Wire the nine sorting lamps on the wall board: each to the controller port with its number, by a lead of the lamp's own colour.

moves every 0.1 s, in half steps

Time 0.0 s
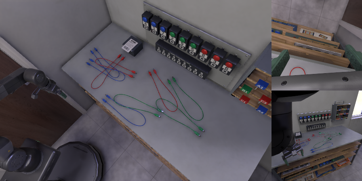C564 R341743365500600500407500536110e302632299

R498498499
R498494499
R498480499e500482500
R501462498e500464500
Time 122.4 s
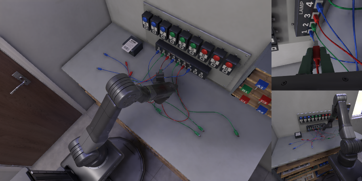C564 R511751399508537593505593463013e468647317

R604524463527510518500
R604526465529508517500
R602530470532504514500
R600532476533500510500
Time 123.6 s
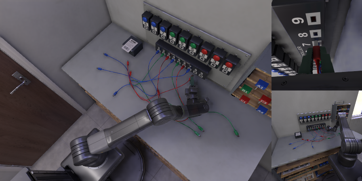C564 R559766393509500600500600500013e500690310

hold
hold
R496498501
R496496504
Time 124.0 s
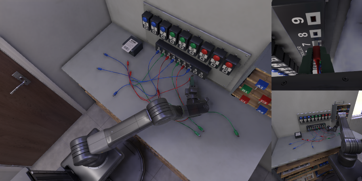C564 R559766393509500600500600500013e500690310

R496496504
R496498501
hold
hold
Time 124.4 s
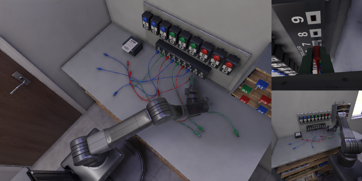C564 R559766394509500600500600500013e500690311

R508498512
R516498521
R516498521
R511498515
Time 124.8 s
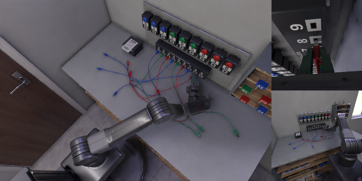C564 R562766397509501600500600500013e500693312

R508496512
R509496513
R511498515
R513498518
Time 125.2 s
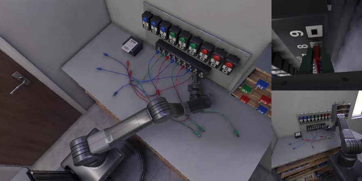C564 R564765400509500600500600500013e500695314

R511498515
R509498513
hold
hold
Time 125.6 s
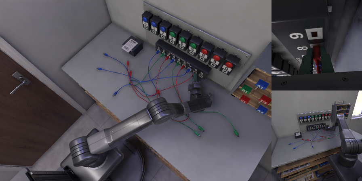C564 R565765400508500600500600500013e501697314

R504498507
R500498503
R497498500500502500500
R494498497
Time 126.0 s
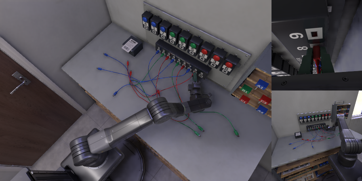C564 R565765400509500600500600500013e500696314

hold
hold
R494498497500500500517
hold
hold
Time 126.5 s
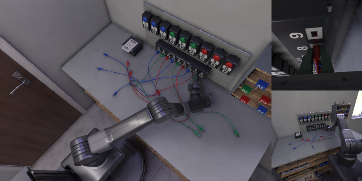C564 R564766400510500600500600500020e500696314

hold
hold
hold
R497498494
R494498467
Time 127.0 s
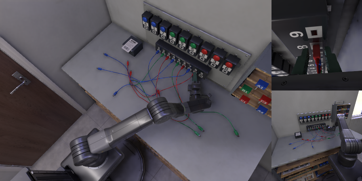C564 R564766399509500600500600500030e500695313

R492498437
R490496417494508503500
R490496415486516505500
R489496426474528507500
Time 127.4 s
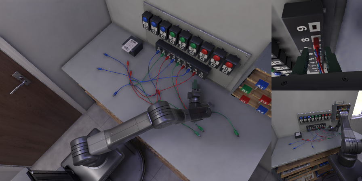C564 R563765383516505599497600495030e500686305

R487498439466538510500
R484496441460540507500
R485496438457538504500
R485496438455536501500
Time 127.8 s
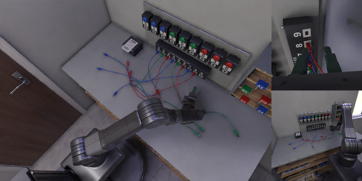C564 R560765369542533585487594470030e490664301

R483494440453534496500
R485492438452534495500
R483492437451532496500
R483494437451530496500
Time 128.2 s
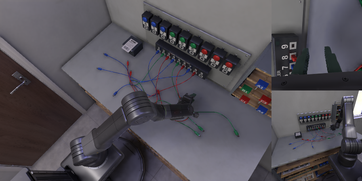C564 R557764355561557555478579443030e478649302

R486494440452530495500
R490494450459526497500
R491496460466520498500
R492498464467518500500
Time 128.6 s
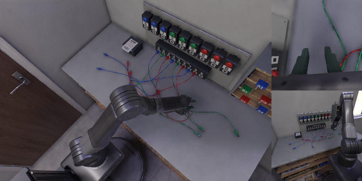C564 R555763344570568523467559426030e470643304

R492500459462520500500
R492500450456526499500
R494504446452530501500
R498508448450532502500
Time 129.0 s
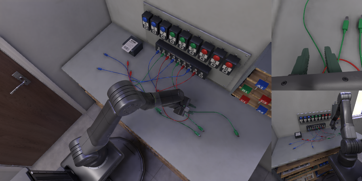C564 R553763333571570488453534418030e469644310

R502512452453532505500
R506516456457530504500
R507518466464526503500
R507516475473522503500
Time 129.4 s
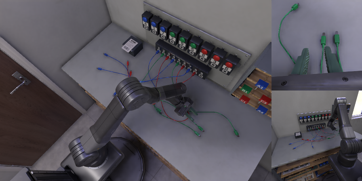C564 R555767324562562452435506425030e475654318

R504508483483516502500
hold
hold
R522524474500502500496
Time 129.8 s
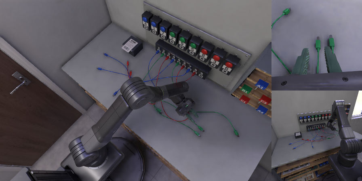C564 R555768322557559443429500429030e477658320

R546550450500506500500
R546558447500508500500
R529548463500506500500
R514538479500504500500
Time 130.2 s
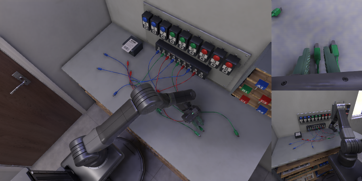C564 R564780312554559440426500433026e486668317

R508530490
R502520496
R499512499
hold
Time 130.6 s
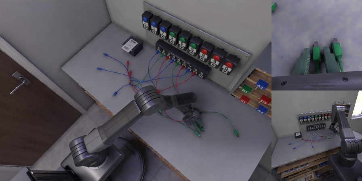C564 R566785311554559440425500433026e489672317

hold
R497498500500500500474
hold
hold
hold
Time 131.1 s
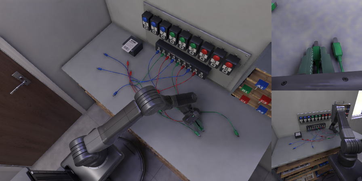C564 R566785311554559440425500433013e489672317

hold
hold
R499466501506496497500
R498434504512492495500
R498424515527482491500
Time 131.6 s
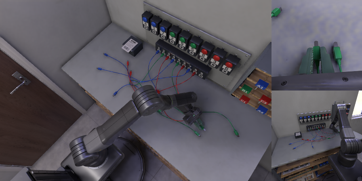C564 R566778311556560444428504431013e486665315

R499436531540472488500
R496448544546468488500
R495462554549468491500
R491474565550466492500
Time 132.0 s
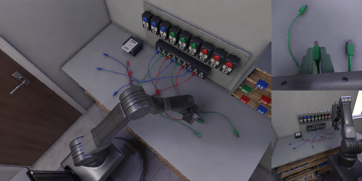C564 R565767320570568480446533423013e477649306

R488482573551466494500
R488488582550466498500
R486494586550466501500
R486500589550466501500
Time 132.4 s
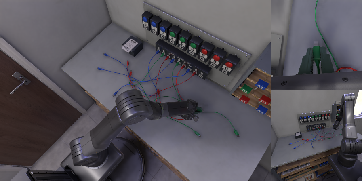C564 R564764335572567518463559428013e475646301

R487504590551464502500
R490508593551462505500
R493508590548462505500
R496506588547462504500
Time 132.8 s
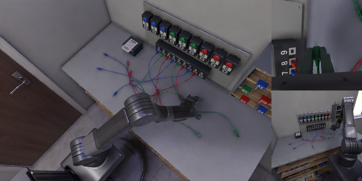C564 R561766357558552563479584450013e483654301

R500504586547462504500
R506504584545460502500
R512502578545460499500
R517498569541460495500
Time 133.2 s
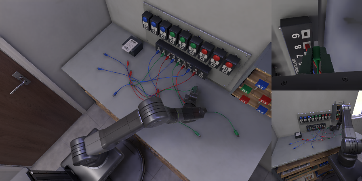C564 R563766376534526591489597477013e494672303

R518496559537462490500
R516496545530468489500
R511496530522476488500
R505496514512488492500
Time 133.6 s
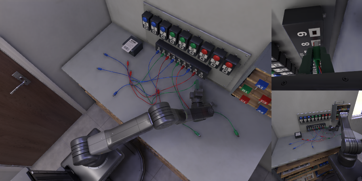C564 R566765386511503599499600497013e502692306

R501498504
hold
hold
R508500512500500500500
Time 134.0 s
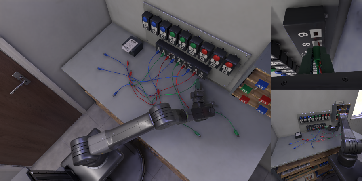C564 R567765386510501600500600499013e502693306

R517498522
R516498521
R511498515
R508498512
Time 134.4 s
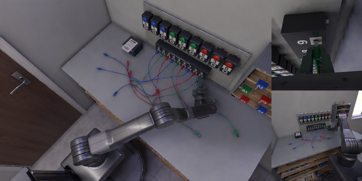C564 R571766391510501600500600499013e503697308

R509498513
R511500515
R513500518
R512500516
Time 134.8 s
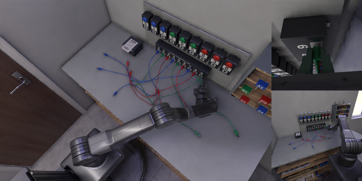C564 R572765392508500600500600500013e503700309

R513500518
hold
hold
R504498507
